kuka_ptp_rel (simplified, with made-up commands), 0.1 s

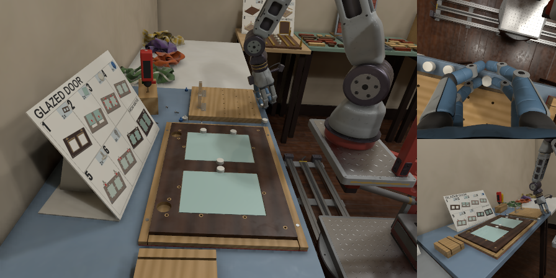R joints 32 23 134 -24 39 -116, 538 -230 856, -33 -9 -94, -25 97 -1, 0, tips 19 -9 143, 18 6 143, -18 16 146, -18 -16 146. Torso joints 367. Base. Camera 800 875 1356, -3 -85 -53, -100 0 5

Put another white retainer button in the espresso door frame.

PTP_REL {A1 -1.97, A2 -1.25, A3 0.40, A4 1.28, A5 1.15, A6 0.14}
GRIP(13.1)
